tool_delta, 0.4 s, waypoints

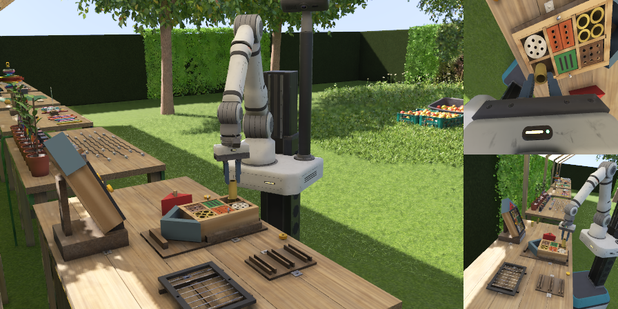R -8 442 1383, 1 100 0, -96 1 -28, 26. Base. Camera 594, -1 25 97, 100 2 0

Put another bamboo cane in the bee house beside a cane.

R500500512500500500475 B500500500
